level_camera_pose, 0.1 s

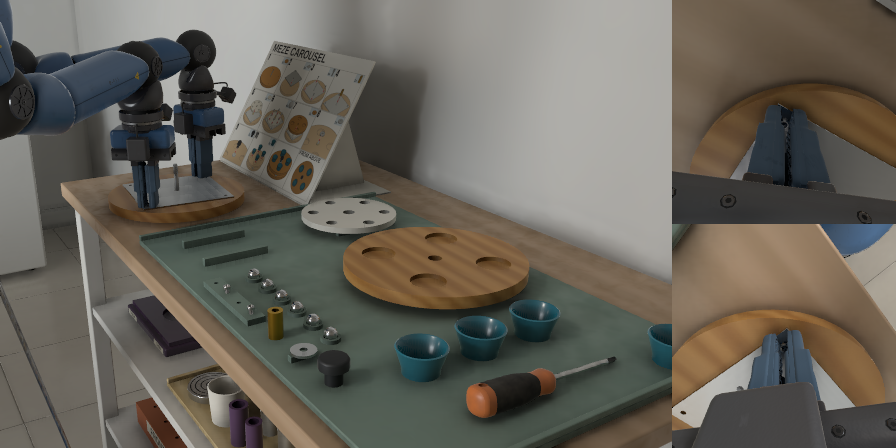R -315 394 1223, 0 100 0, -100 0 1, 8. L -255 394 1405, 0 100 0, 74 0 -67, 8. Base. Camera 429, 0 34 94, 100 0 0
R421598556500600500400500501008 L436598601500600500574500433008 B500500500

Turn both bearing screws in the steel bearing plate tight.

R421598556500600500400500510023 L436598601500600500568500427023
